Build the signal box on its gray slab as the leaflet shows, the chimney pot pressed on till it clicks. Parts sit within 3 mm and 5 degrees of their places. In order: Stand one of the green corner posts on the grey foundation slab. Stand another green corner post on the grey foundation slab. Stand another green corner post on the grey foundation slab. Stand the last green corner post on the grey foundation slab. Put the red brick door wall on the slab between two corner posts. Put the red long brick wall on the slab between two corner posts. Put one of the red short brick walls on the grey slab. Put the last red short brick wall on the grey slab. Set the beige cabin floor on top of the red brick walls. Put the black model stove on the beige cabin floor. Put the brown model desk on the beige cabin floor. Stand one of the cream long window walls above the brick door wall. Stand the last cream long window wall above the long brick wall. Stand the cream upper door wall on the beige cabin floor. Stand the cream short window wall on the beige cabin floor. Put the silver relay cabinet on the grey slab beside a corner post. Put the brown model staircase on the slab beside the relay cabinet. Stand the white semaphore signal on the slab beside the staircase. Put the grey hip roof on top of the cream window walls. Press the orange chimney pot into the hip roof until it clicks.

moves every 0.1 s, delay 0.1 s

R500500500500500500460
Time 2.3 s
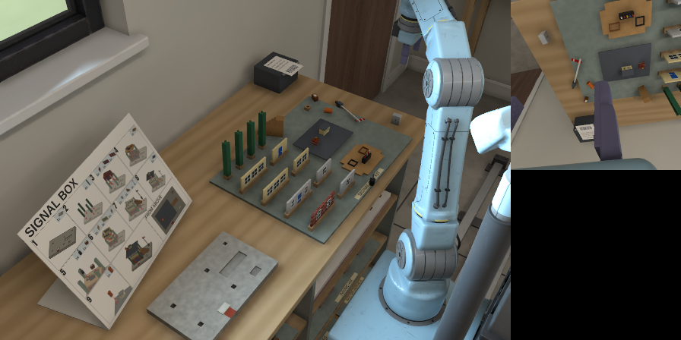C542 R601686553500600500440500420072e600649473

R494502498500500500460
R484505496500500500460
R471509493500500500461
R460512490
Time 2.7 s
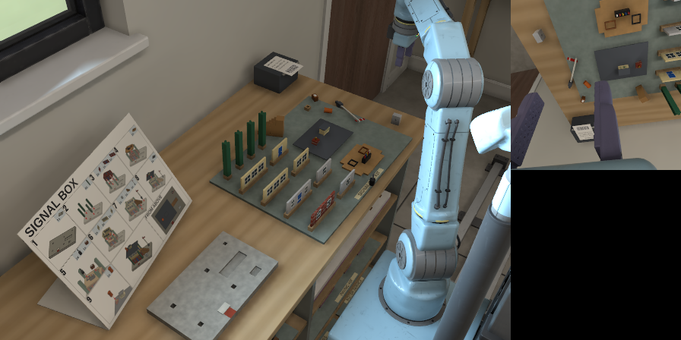C542 R596688552500600500440500420044e600649472

R452515488
R448516488
R449515488
R449515487
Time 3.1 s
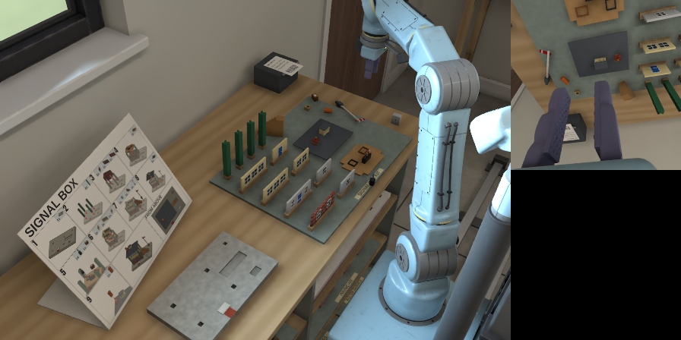C542 R575695547500600499440500420024e596648469

R449516487
R448516487
R450516487500501500500
R450516488
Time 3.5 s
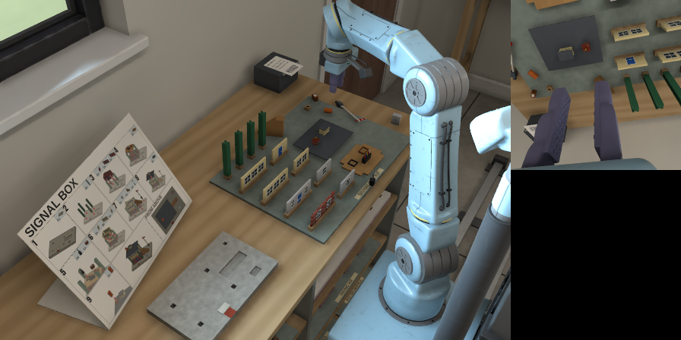C542 R550702541500600500440500420024e589649471

R448516488
R449516488
R449516487
R450516487
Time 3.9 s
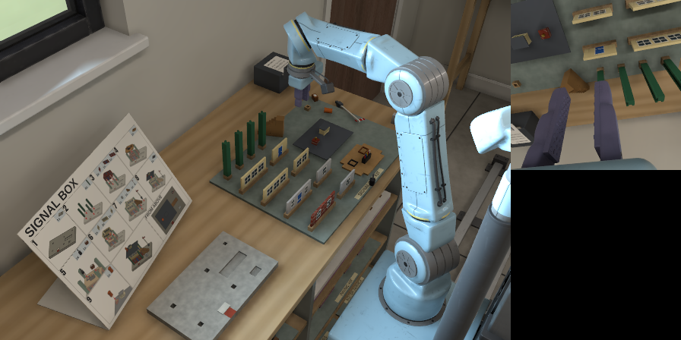C542 R530709537501600500439500420024e583651474

R449516487
R449517487500501501500
R448517487
R449516487
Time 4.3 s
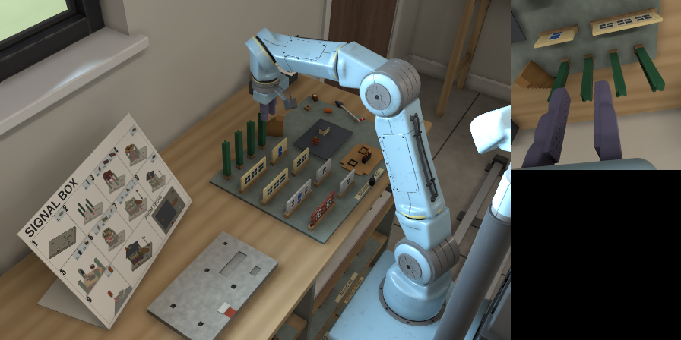C542 R505717531500600500439500421024e568658481

R451516488
R453516488
R462517490
R478518494
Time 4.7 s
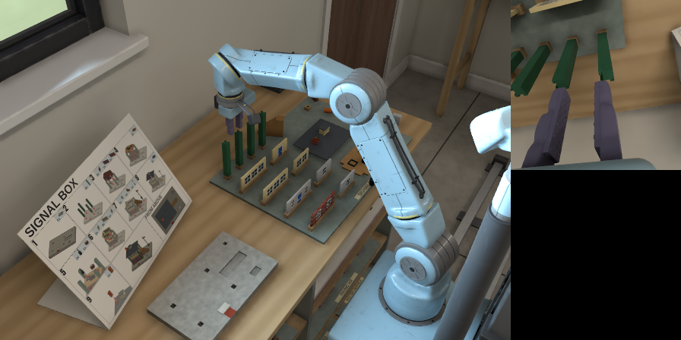C542 R486723526500600500439500421024e557664484

R491513498
R497505500
hold
hold
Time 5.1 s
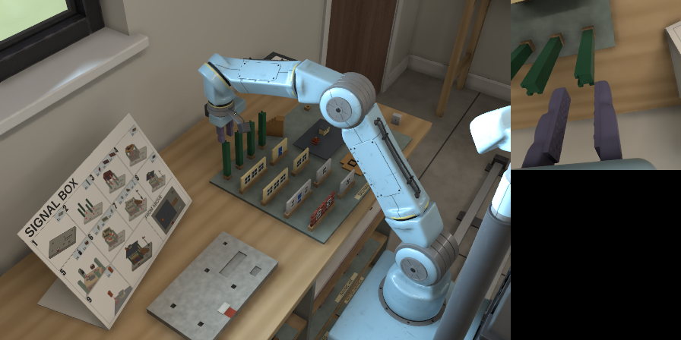C542 R482727526500600500439500421024e552667486

R500502500
R501509500e502501504
R502518500500500499500
R501524501
R500526500
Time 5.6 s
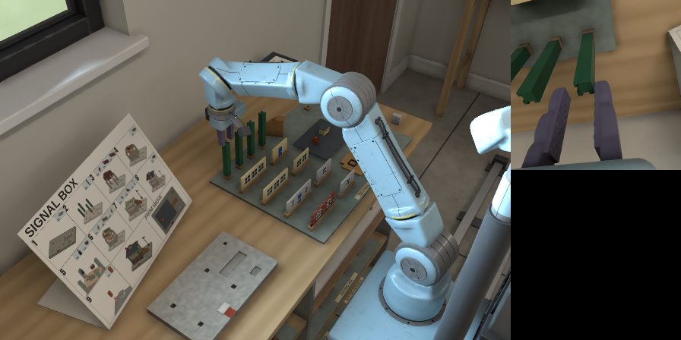C542 R483731526501600500439500421024e552668487

R500524500
R500520500
R501511501
R502504502
